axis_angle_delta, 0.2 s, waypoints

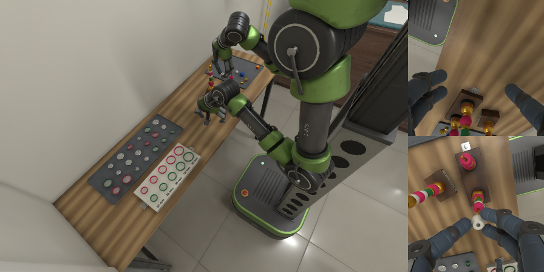R 430 -28 1035, 0 0 -100, -98 18 0, 11, tips 0 -14 145, 12 14 146, -12 14 147. L 376 145 936, 10 -25 -96, 93 37 0, 71, tips 0 45 145, 12 -43 146, -12 -43 147. Base. Camera 29 603 1629, 38 -42 -82, -82 -57 -8

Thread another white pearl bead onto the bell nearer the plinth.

right position: 0.1 1.0 0.1; rotation: 0.36 0.04 0.93 1.5; gripper: 0.8; thumb: 0.0 0.2 -0.1; index: 0.0 -0.1 -0.1; middle: 0.0 -0.1 -0.1
left position: 0.0 0.0 0.0; gripper: 7.2; thumb: 0.0 0.0 0.0; index: 0.0 0.0 0.0; middle: 0.0 0.0 0.0
base: 0.0 0.0 0.0
